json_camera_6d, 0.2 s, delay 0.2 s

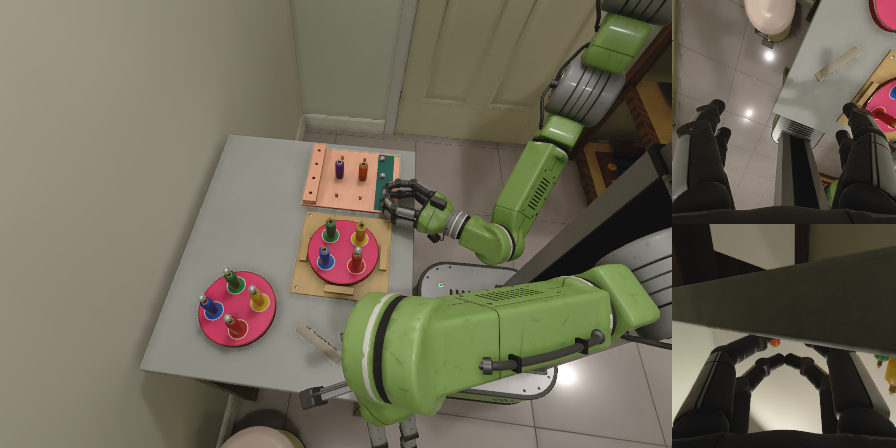R 120 -68 818, -80 -42 43, -59 70 -41, 10, tips 18 -13 147, 18 13 146, -18 7 144, -18 -6 144. L 52 223 486, 1 51 86, -26 -83 50, 126, tips 18 74 147, 18 -74 147, -18 -74 147, -18 74 147. Base. Camera 696, -1 -51 -86
{"right": {"position": [0.120, -0.068, 0.818], "rotation": [0.129, 0.579, 0.805, -0.592, 0.697, -0.406], "gripper": 0.010, "thumb": [0.018, -0.013, 0.147], "index": [0.018, 0.013, 0.146], "middle": [-0.018, 0.007, 0.144], "ring": [-0.018, -0.006, 0.144]}, "left": {"position": [0.052, 0.223, 0.486], "rotation": [-0.964, 0.233, -0.126, -0.265, -0.826, 0.498], "gripper": 0.126, "thumb": [0.018, 0.074, 0.147], "index": [0.018, -0.074, 0.147], "middle": [-0.018, -0.074, 0.147], "ring": [-0.018, 0.074, 0.147]}, "base": [0.000, 0.000, 0.000]}

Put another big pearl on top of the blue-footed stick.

{"right": {"position": [0.120, -0.068, 0.818], "rotation": [0.129, 0.579, 0.805, -0.592, 0.697, -0.406], "gripper": 0.019, "thumb": [0.018, -0.018, 0.147], "index": [0.018, 0.018, 0.146], "middle": [-0.018, 0.014, 0.144], "ring": [-0.018, -0.013, 0.145]}, "left": {"position": [0.052, 0.223, 0.486], "rotation": [-0.964, 0.233, -0.126, -0.265, -0.826, 0.498], "gripper": 0.126, "thumb": [0.018, 0.074, 0.147], "index": [0.018, -0.074, 0.147], "middle": [-0.018, -0.074, 0.147], "ring": [-0.018, 0.074, 0.147]}, "base": [0.000, 0.000, 0.000]}
